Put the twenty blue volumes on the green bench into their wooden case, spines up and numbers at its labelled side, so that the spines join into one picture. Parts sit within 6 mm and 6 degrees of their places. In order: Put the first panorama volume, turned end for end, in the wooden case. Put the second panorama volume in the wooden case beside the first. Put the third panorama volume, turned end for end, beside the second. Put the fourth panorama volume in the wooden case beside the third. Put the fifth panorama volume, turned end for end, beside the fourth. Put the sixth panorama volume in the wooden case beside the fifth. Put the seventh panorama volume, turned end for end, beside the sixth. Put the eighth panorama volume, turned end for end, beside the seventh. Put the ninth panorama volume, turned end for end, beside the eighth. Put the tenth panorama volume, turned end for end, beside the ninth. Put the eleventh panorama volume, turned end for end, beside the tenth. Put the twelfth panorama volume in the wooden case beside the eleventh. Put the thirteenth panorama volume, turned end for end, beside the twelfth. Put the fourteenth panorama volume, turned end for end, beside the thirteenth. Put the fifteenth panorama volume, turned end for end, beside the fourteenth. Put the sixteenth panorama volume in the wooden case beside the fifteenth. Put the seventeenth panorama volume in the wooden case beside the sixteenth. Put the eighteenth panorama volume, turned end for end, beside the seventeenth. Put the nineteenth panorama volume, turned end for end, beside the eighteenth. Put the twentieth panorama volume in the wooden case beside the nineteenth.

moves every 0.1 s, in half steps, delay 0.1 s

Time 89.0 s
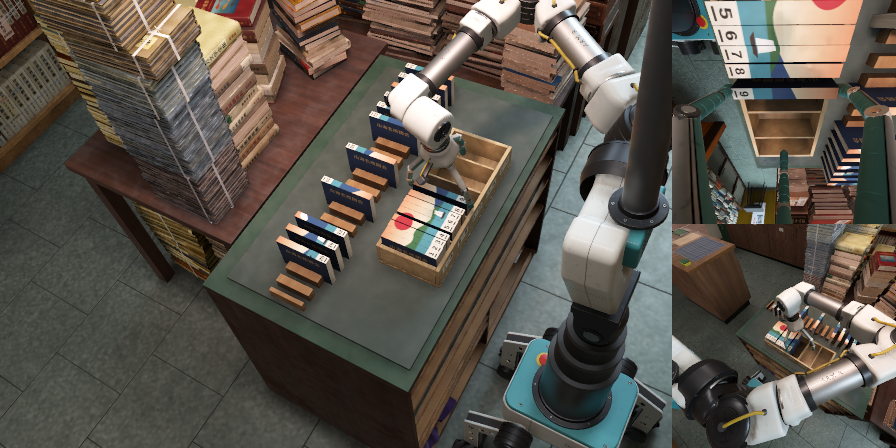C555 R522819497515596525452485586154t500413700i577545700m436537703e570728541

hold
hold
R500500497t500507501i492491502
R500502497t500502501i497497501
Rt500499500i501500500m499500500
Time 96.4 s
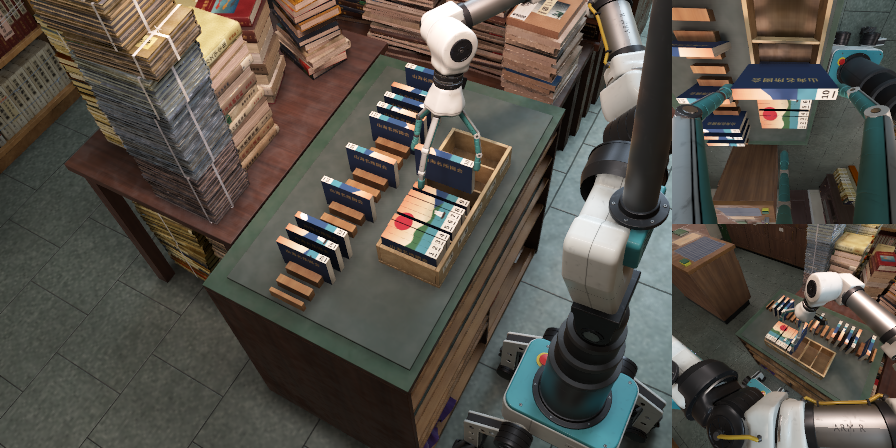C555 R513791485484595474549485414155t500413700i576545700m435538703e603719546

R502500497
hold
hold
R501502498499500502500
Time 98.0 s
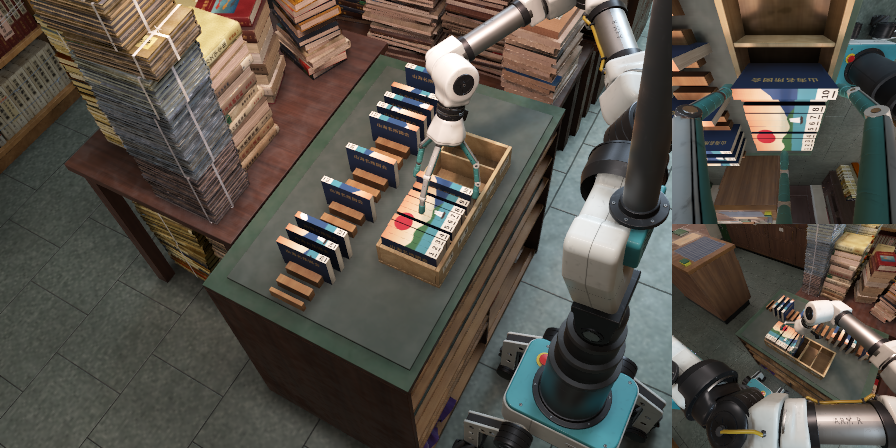C555 R513816484482593469549482415155t500412700i576545700m435538703e602730548

R500522497
R500510497
hold
hold
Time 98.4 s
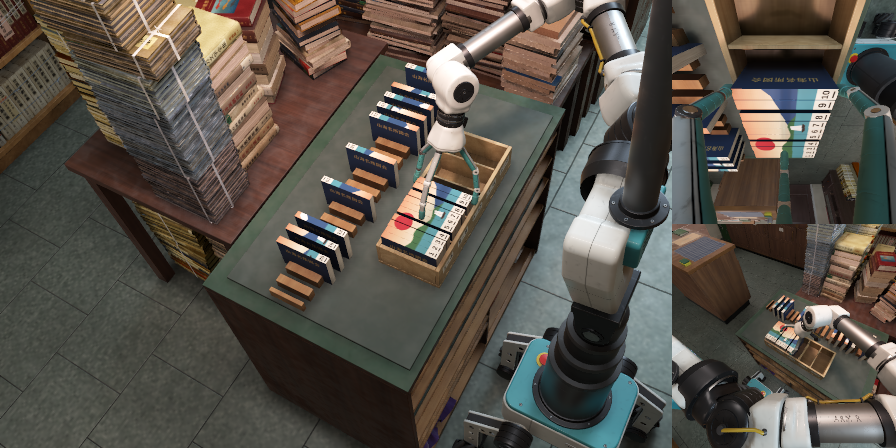C555 R513819484481593469549482415155t500412700i576545700m435538703e602731548

R501500496t500505501i493491502
R501502496t500502501i498497501
Rt500499500i501500500m499500500
R501500498i501501500m499501500
R501492498t500499500i502501500m498501500
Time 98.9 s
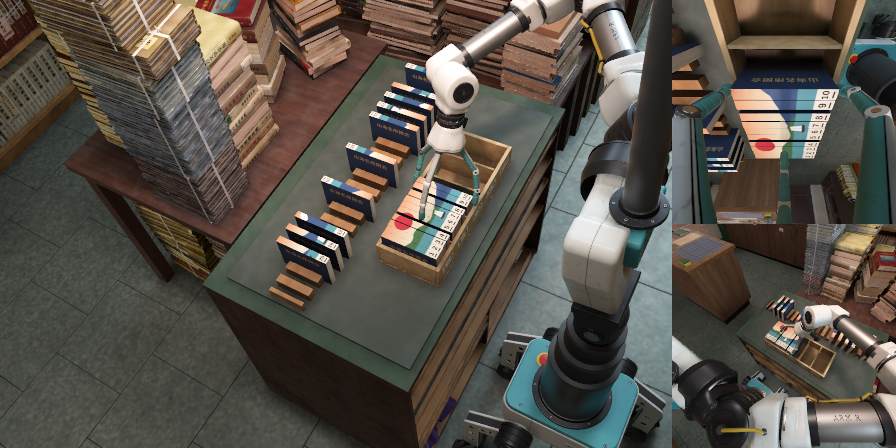C555 R513819484481593469550482415157t500411700i577546700m434538703e601731548

R501480498t500498500i502501500m497502500
R498462503t500494500i505502500m492504500
R493450512t500489497i509505497m484509496
R478456539501500498500t500485493i513507493m479511491
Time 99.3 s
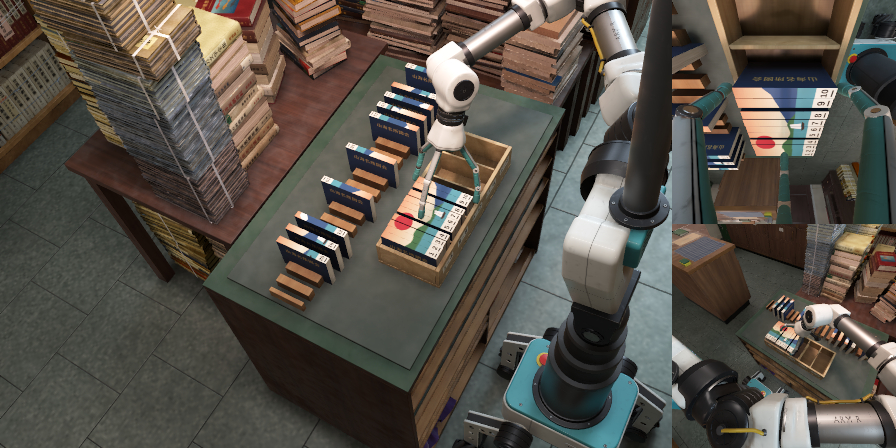C555 R513816484481593469549482415169t500406700i582548699m428542703e603730548

R468470566t500487492i511506492m482510489
R452486599504500498500m488507492e493502502
R442494619504500498500e486500499
R434498633506500499500
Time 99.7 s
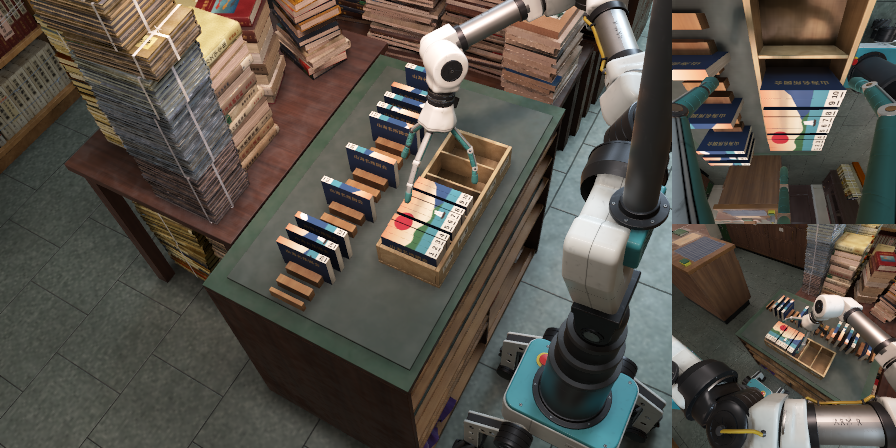C555 R507811498482594470549482415175t500391691i594555691m407554692e602729548

R433500638506500499500i501500500
R434500640507500498500
R434498636m499500499
R439500627506500499500
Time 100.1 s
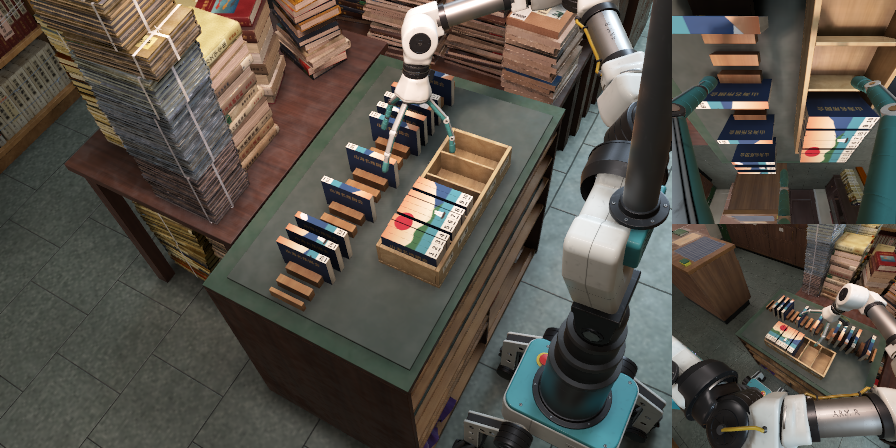C555 R495811523484595472549483415175t500391691i595555691m406555692e593730548

R447506610506502499500
R461514581e453512492
R474522553e465510493
R488522526504500501500e480510497
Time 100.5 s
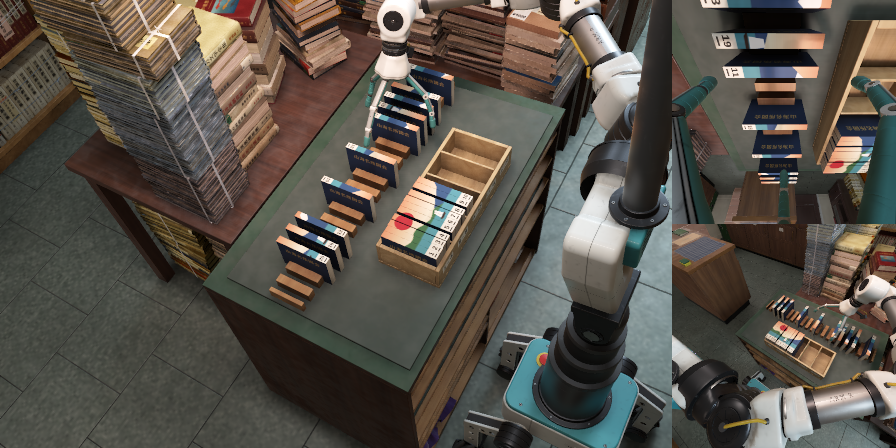C555 R486813542485595474549484414175t500391691i595555691m405555691e584732546

R496516509
hold
hold
R500498497
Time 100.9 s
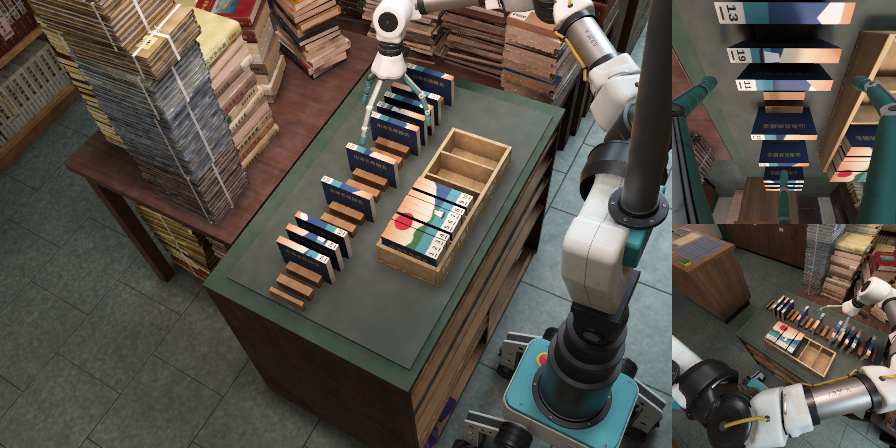C555 R485816544485596475549485414175t500391691i595555691m405555691e584733546

hold
hold
R501508496t500505504i495497504m504498504
R502520497t500511507i490495507m509495507
R502528497t500512507i490494507m510494507
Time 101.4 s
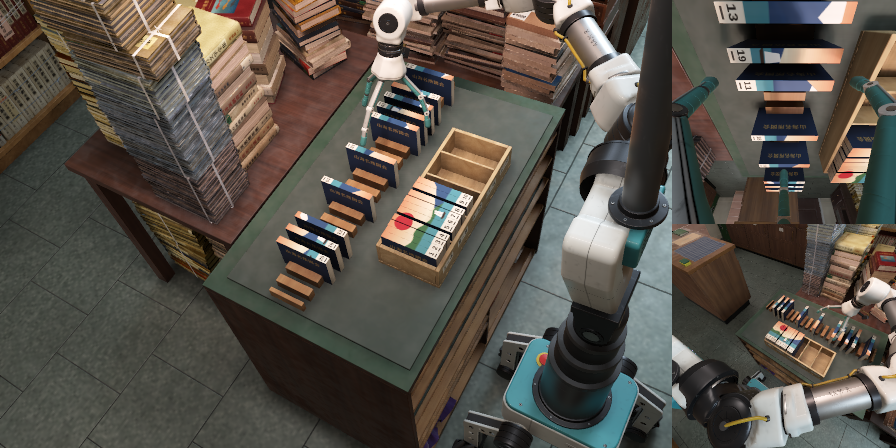C555 R485818544485596475549486414175t500396695i591552695m408553694e583734546

R501528498t500513504i490494505m511494505
R500518497t500511502i490494503m510494503
R501508496t500511500i491495501m509495501
Rt500511500i490494500m510494500
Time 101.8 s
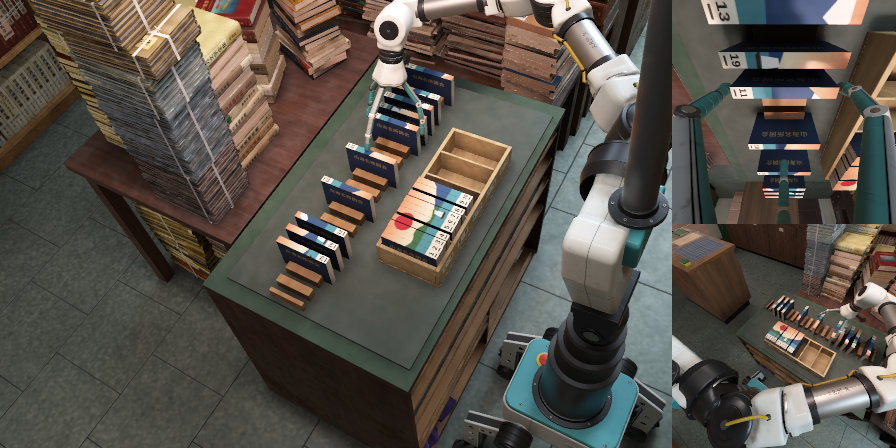C555 R485822544485596475549486414166t500411699i578545700m422545700e583736546

Rt500501501i498498501m502499501
Rt500504503i492493504m505497503
R501494498t500506503i489490505m507496503
R500486497i489491504
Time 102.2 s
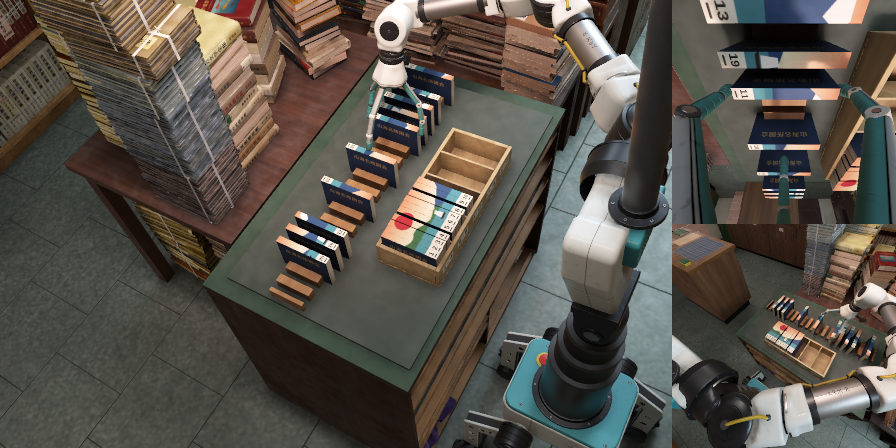C555 R485822544485596475549486414159t500413700i576546700m430540702e583736547

R500472497t500509502i490491503m505497501
R500442497t500509501i491491502
R501414496
R507386490500492500500i491489503
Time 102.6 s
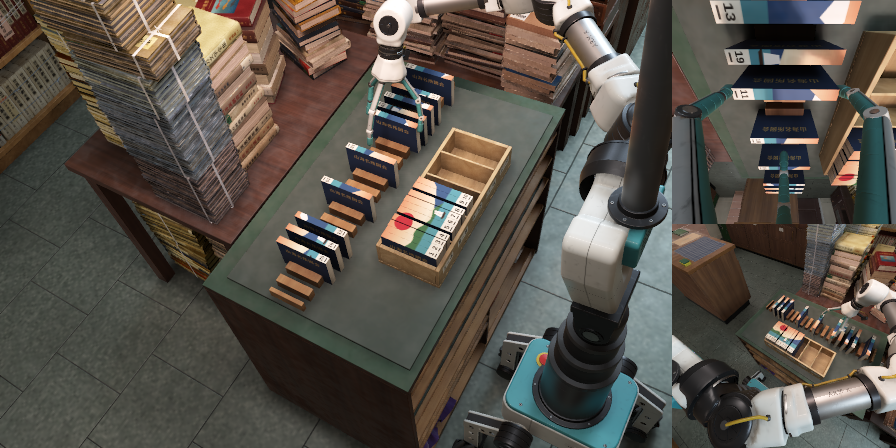C555 R485815544484596475549486414154t500414700i576547700m434538703e584733546

R513370482500482500500
R527378468500460500500
R539398452501438498500e499460492
R554432438501414498500e496470492
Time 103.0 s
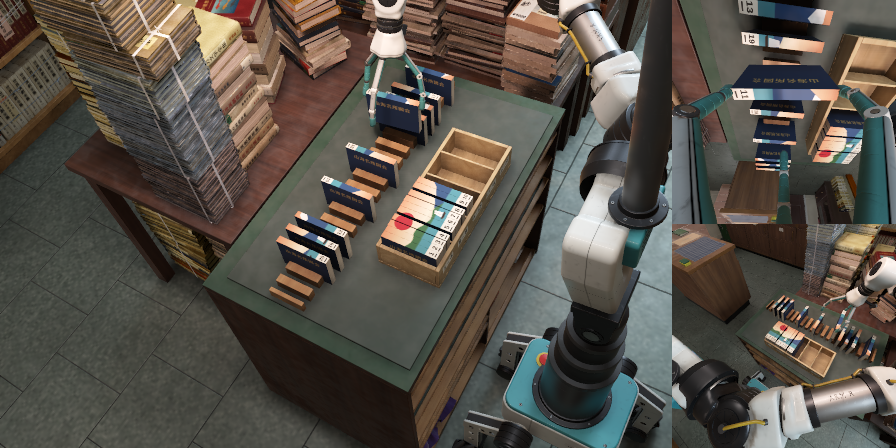C555 R488796541488596473562486422154t500414700i576546700m434538703e585727546

R563458430500398497500
R569482429500388497500i492488503
R571492433498386499500
R569496439498384499500
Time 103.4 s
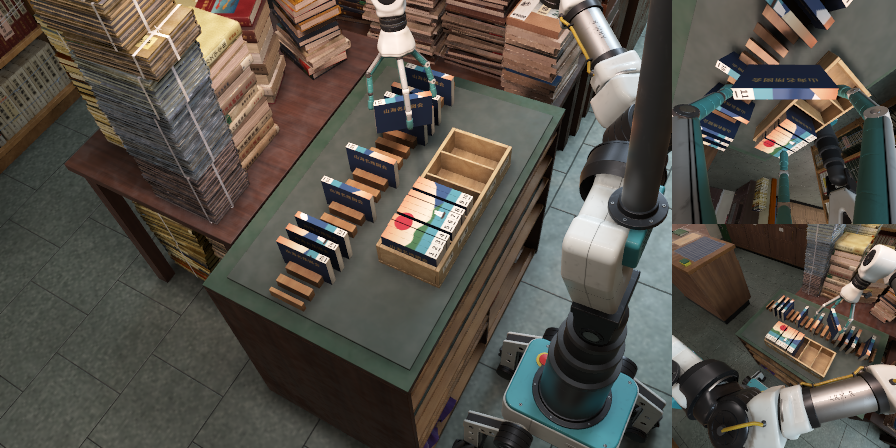C555 R502789528509596472597486481154t500414700i576546700m434538703e585723545

R568496444498384499500e495490496
R563496447501384498500
R559496449501386498500
R555496451501386498500
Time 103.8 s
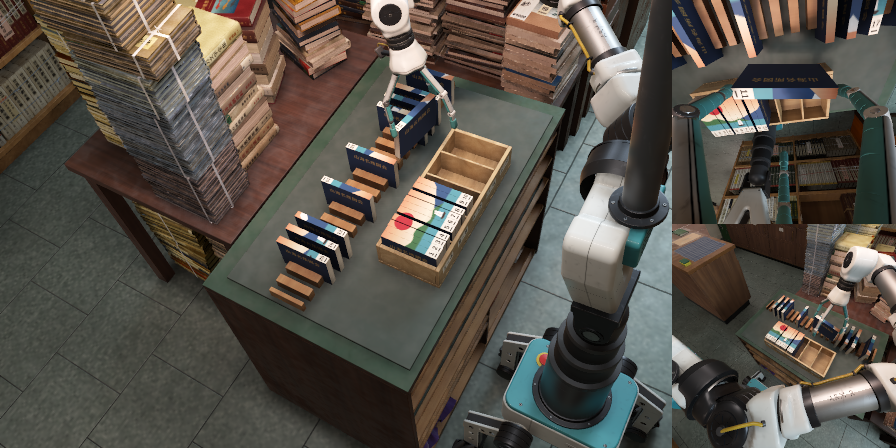C555 R514789519525596485586485550154t500414700i576546700m435538703e584721544

R550498458500386497500
R544496458498386499500e498490496
R540496457498386499500e501486496
R532496454500386500500e502472491
